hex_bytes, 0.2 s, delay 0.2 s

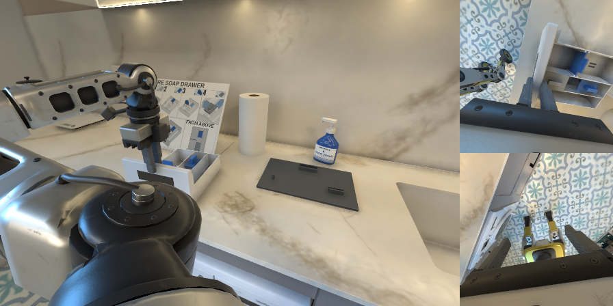R 228 140 -19, 0 100 0, 38 0 -93, 110. L -190 265 452, 0 100 2, 33 -2 94, 15. Head 68 27. Camera 388, 0 45 89, 100 0 0

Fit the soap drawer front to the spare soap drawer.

8008008008008008000007FE801841800800800FEA800800
